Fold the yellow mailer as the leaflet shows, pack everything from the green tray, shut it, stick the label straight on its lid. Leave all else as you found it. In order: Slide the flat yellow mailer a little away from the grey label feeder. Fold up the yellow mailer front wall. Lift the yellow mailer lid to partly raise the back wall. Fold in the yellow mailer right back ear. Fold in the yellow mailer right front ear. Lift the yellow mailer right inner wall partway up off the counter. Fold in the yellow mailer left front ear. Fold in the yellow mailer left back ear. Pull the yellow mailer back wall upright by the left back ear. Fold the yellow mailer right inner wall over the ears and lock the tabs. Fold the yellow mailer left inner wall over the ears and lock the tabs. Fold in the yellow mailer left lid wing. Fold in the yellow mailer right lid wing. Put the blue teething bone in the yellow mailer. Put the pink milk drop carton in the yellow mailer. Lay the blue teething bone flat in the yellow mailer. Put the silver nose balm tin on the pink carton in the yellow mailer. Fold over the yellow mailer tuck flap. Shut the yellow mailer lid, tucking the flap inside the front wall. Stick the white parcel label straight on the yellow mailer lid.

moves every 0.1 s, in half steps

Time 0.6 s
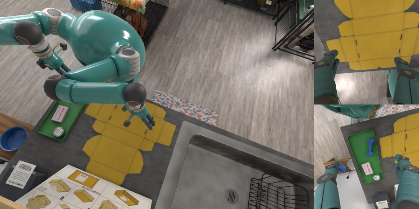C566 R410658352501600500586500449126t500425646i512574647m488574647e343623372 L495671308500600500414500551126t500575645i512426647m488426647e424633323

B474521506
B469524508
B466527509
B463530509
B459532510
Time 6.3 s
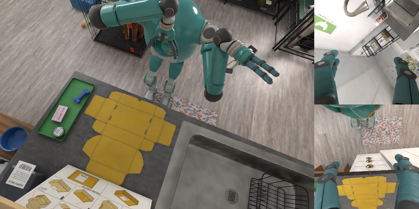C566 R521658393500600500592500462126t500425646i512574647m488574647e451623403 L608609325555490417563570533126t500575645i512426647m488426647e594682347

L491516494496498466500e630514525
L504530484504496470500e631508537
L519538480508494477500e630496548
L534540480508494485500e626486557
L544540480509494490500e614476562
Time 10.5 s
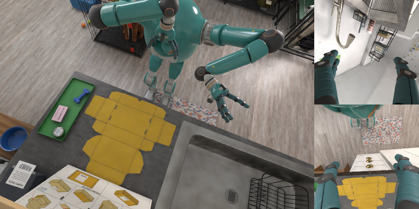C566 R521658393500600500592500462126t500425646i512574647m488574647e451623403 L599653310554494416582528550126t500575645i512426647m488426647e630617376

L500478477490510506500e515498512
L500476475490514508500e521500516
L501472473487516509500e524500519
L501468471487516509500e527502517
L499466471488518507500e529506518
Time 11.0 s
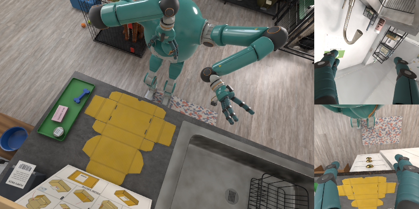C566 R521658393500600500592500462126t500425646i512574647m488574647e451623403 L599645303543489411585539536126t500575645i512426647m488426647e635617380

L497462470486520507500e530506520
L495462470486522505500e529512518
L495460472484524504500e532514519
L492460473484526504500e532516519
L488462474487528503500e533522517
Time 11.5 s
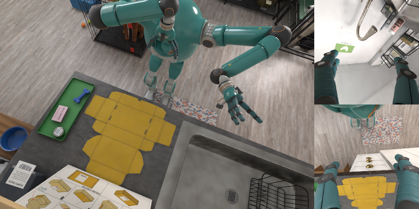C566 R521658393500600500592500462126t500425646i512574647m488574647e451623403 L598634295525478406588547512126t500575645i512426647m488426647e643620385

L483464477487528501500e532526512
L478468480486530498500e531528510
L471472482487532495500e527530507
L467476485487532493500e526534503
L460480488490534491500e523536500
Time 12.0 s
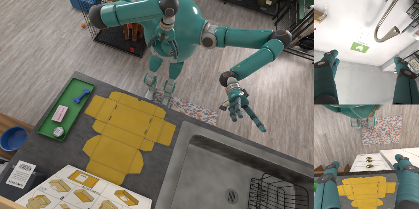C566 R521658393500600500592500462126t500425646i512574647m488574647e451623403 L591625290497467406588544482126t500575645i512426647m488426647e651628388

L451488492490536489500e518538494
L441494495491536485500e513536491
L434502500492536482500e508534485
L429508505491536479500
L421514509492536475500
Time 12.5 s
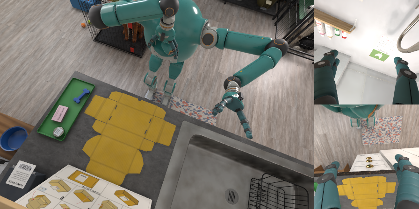C566 R521658393500600500592500462126t500425646i512574647m488574647e451623403 L574624289461463416582529450126t500575645i512426647m488426647e655638384

L414526513495536472500e494530474
L411528519493536469500e488522472
L403534525492536465500e485520469
L407544526495534464500e480518466
L410546529493532461500e479512468
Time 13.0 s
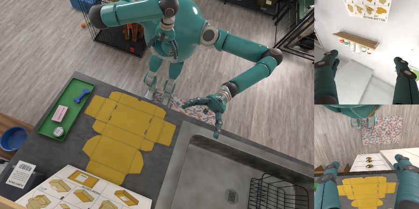C566 R521658393500600500592500462126t500425646i512574647m488574647e451623403 L549634295428476435566503425126t500575645i512426647m488426647e651645376

L414550530492530459500e475508467
L418554529492526457500e470502465
L425556528490524456500e467496467
L433558526489522454500e467492469
L445558521487518453500e464488470
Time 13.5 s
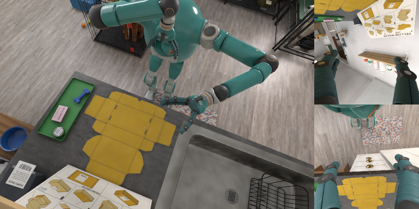C566 R521658393500600500592500462126t500425646i512574647m488574647e451623403 L527649303410505456541474413126t500575645i512426647m488426647e643645367

L455554515487514453500
L465550510485512453500
L474546506485508455500e470478482
L484542500484506457500e469470486
L491532494484504459500e470470488
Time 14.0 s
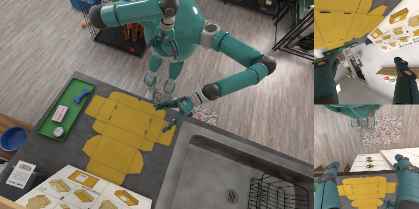C566 R521658393500600500592500462126t500425646i512574647m488574647e451623403 L519664305415537462516449415126t500575645i512426647m488426647e634639361

L499526489484500459500e473470491
L504520484483498463500e471474491
L509514482482498466500e474470496
L511510482483496469500e476474496
L513500481485494471500e482474499
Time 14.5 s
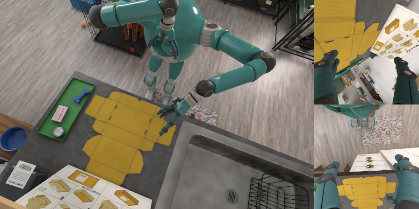C566 R521658393500600500592500462126t500425646i512574647m488574647e451623403 L520669301432556453497434425126t500575645i512426647m488426647e627632360

L513498481486494474500e482476499
L513496481487494478500e484480500
L512496485488496482500e487482501
L512494486489496485500e491486502
L509492490490496489500e491488502
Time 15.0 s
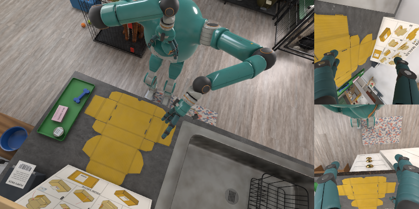C566 R521658393500600500592500462126t500425646i512574647m488574647e451623403 L524668296446562443486427433126t500575645i512426647m488426647e623626360

L508496494494496492500
L503494495497498495500
hold
hold
hold
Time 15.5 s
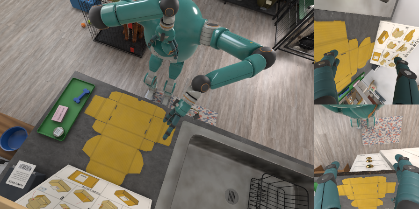C566 R521658393500600500592500462126t500425646i512574647m488574647e451623403 L525667295449563441484426435126t500575645i512426647m488426647e622625360

R485504486499516498500t500506500i500494500m500494500 L500502498503500497500t500493500i500507500m500507500
R467508469497536497500t500512500i500488500m500488500 L500506492506498493500t500488500i500512500m500512500
R448512452497554495500t500511500i500489500m500489500 L495508486507498489500t500489500i500512500m500512500
R439514441496566493500t500509499i500490499m500490499e448506526 L494510484509498488500t500491500i500511500m500511500
R434516436494572492500t500507500i500490500m500490500 L496512483510496486500t500493500i500511500m500511500
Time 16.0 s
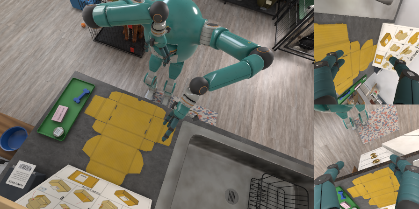C566 R511660384503600497572496431106t500437646i512561647m488561647e442625407 L525669292455569444480431430106t500563646i512440647m488440647e618624358

R433514438493574494500t500506500i500496500m500496500 L498512483510496486500t500494500i500511500m500511500
R435516438494574492500t500506500i500495500m500495500 L498512483510498486500t500494500i500511500m500511500
R436514436494572492500t500499500 L496510483510498486500t500494500i500511500m500511500
R434514436496572491500t500510501i500487500m500487500 L496512483510496486500t500493500i500511500m500511500
R433514438497572489500t500502500i500499500m500499500e472506522 L496512483512496486500t500492500i500511500m500511500
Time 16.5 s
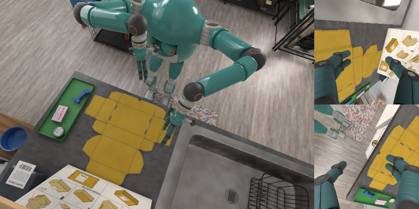C566 R493664366506599489510489401091t500444646i512552647m488552647e431629413 L524673288466580450474441424080t500553646i512456647m488456647e608624355

R433516438495572486500t500509500i500494500m500494500 L496512483512498486500t500491500i500512500m500512500
R435516438496570484500t500498499i500505500m500505500 L494510482509498488500t500491500i500512500m500512500
R434516436498570485500 L494512482509496488500t500491500i500512500m500512500
R434514436498572485500 L496514483510496486500t500491500i500506500m500506500
R436516436498572485500 L496518483509498488500t500489500i500506500m500506500
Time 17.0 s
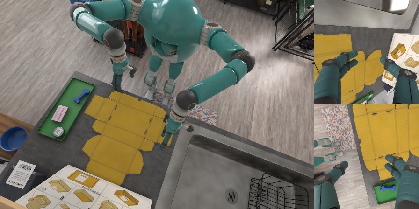C566 R475669349509598482444490418089t500447646i512552647m488552647e426632417 L523676283478588458469453417051t500540646i512472647m488472647e596625352

R435516438498570485500 L494522482509498490500t500488500
R436516436499570481500 L495522480507498489500i500501500m500501500
R434514436499570479500 L496524483504498491500t500492498i500508498m500508498
R434514436500570477500 L496524484503498495500t500496500i500501500m500501500
R435516438500570477500 L495524486t500491497i500506498m500506498
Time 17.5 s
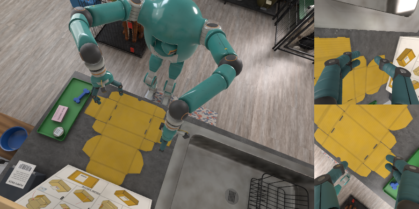C566 R456673332512596474404505471090t500446646i512553647m488553647e426637415 L522683278486592463467461414031t500526645i512478646m488478646e586629350

R435516438499568479500 L495526488t500499500i500498500m500498500
R436520436499566479500 L497526489
R442542436499556481500 L497526489i500497501m500497501
R452564438500544485500 L497526489
R469568451500524494500 L496522493
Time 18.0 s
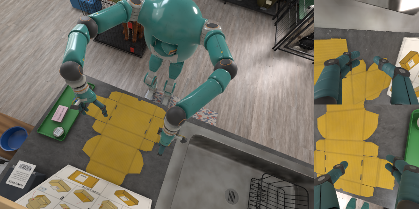C566 R440683315514594467406523525090t500446646i512553647m488553647e432643407 L521690275486592463467461414032t500525645i512476646m488476646e583634348

R485556469 L497516495
R495532486
L500500498
R500500500
hold
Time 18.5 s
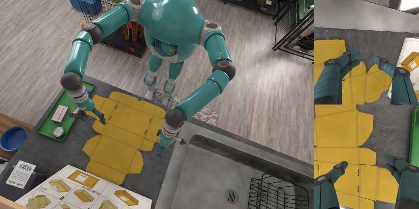C566 R438691311513593467407523528090t500446646i512553647m488553647e435647404 L521692275486592463467461414032t500525645i512476647m488476647e582635348

L500502500
R498510500 L500510500
R496522499 L500520500
R496534499 L502530499
R494540499 L502536499
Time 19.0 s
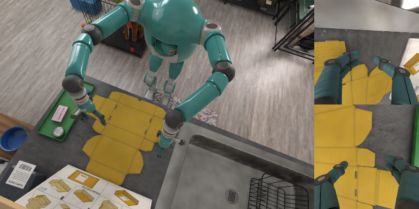C566 R437696310513593467407523528090t500446646i512553647m488553647e434650404 L521697274486592463467461414032t500525645i512476647m488476647e583636347

R494544499 L502538499
R496540501 L503536503
R502526515500502500500e475504518 L508524518500502500500e518492501
R511526532 L514514535
R514524541m500503501 L518510544i500495502m500495502
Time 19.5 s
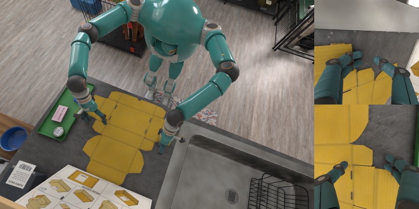C566 R438700314510593465406521528088t500446646i512553647m488550646e429651407 L523702279485592463467460415027t500525645i512481645m488482645e587636347

R515524545m500504501 L521508547i500493502m500493502
R516524543m500505501 L521508547502502499500i500492502m500491502
R516524543504504493500m500506501 L520510544i500491503m500490503
R513524545m500507501 L515510537i500490503m500490503
R514524543m500508501 L512506528i500489503m500489503
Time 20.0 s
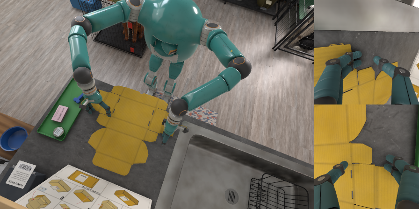C566 R442700324510593466407521529088t500446646i512553647m488549646e420649416 L527701290485592463466460415028t500525645i512480645m488480646e597631349

R511524536501502494500 L507490514i500488503m500488503
R510522527m500509502 L500470506500500498500i500488503m500488503
R504506516m500509501 L492456533496500501500
R509490506507502496500m500509501 L484452572491500504500i500502499m500502499
R545484503521504499500m500508500 L482462603486500505500i500506498m500506498e528452528
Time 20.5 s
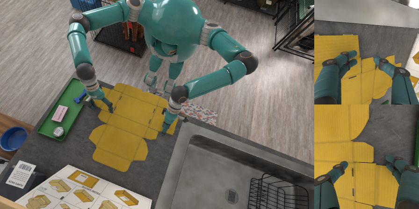C566 R444699329510594468407521530091t500446646i512553647m488556647e418648419 L526694299484590460466457416039t500525645i512469648m488469648e602626353

R590482504536504505500m500502500 L482474619486500505500i500507498e522452528
R616492507545504509500m500496500 L482482626486500507500m500504499
R616500507547504512500m500494499 L482486626486500507500
R595504508541502510500 L480486627486500505500
R567502505529502507500 L476488626488500505500e463462515
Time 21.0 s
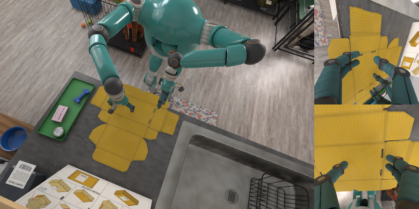C566 R472697331502600507407499537090t500446646i512553647m488553647e444644399 L520687336479582447469442424032t500525645i512476646m488476647e603615358

R534502503514500503500 L467508620491500504500e433466512
R512502503504500501500 L459530605493500502500e406480505
L460544576e406498497
L467540547500500502500e427508496
L482526520e459508498
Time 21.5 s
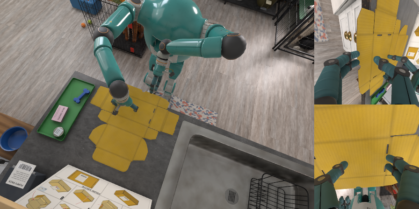C566 R475698332501599511407497538089t500446646i512553647m488553646e451644396 L511695357477579443470438427032t500525645i512476646m488476647e582611360

R500502498 Le488506499
L500500500
hold
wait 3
R498502500
hold
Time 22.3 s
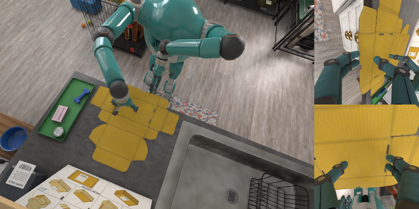C566 R475698331501599511407497538089t500446646i512553647m488553646e451645396 L511695357477579443471438427032t500525645i512476646m488476647e581611360

hold
R500500500
hold
R498510500500498500500 L498508500
R495528497500496500500 L496520499
R493540496 L493536496500498500500
R497540497 L491548496
